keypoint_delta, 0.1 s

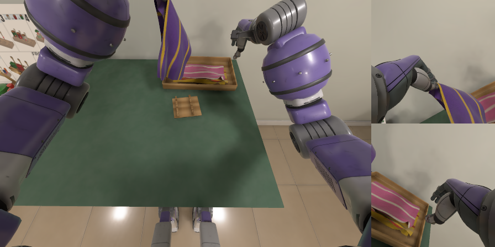R 194 272 491, 1 94 33, 4 -33 94, 43, tips 15 18 124, 21 76 125, 4 76 125, -12 76 122. L -57 106 455, 2 83 55, -3 55 -83, 0, tips 16 -40 125, 19 -53 126, 5 -48 126, -13 -47 122. Base. Head 0 60. Camera 451, 0 87 50, 100 0 0

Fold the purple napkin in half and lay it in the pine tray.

R500501497500501493500499502t500499500i500500500m500500500r500500500 L473498483499502495500498502t502468484i501519491m500511494r500499500 B500500500
